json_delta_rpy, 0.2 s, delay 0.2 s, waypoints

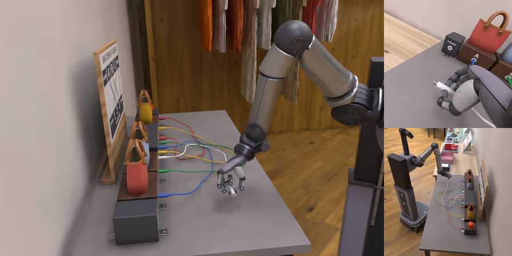R 294 -444 57, 41 25 -88, 51 -86 0, 2, tips 15 27 90, 16 47 92, 6 37 55, -8 35 48. Base. Camera 1062 -195 562, -85 -40 -35, -42 91 -4

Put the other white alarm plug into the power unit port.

{"arm": {"position": {"x": 43.0, "y": -31.0, "z": 12.6}, "rotation": {"roll": -0.7, "pitch": 0.9, "yaw": -28.6}, "grip": 0.00, "thumb": {"thumb_x": 0.7, "thumb_y": 8.0, "thumb_z": -3.5}, "index": {"index_x": 0.9, "index_y": -7.6, "index_z": -4.6}, "middle": {"middle_x": 0.0, "middle_y": 1.1, "middle_z": -1.9}, "ring": {"ring_x": 0.0, "ring_y": -0.1, "ring_z": 0.3}}, "base": {"forward": 0.5, "left": 0.8, "turn_left": 0.0}}
